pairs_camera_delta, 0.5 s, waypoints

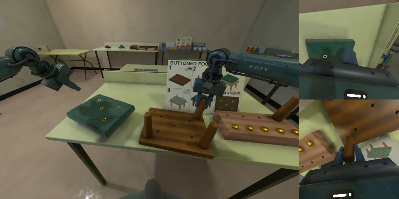R 244 26 470, 1 83 57, -93 -20 30, 30. L -378 -58 521, 25 42 87, 38 -87 31, 0. Base. Camera 1204, 0 -82 -57

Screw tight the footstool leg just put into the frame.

R: position x=+0 y=+2 z=+2 rotation rx=+0.2 ry=+52.2 rz=+35.5 grip=-30 | L: position x=+0 y=+0 z=+0 | base forward=+0 left=+0 turn_left=+0.0
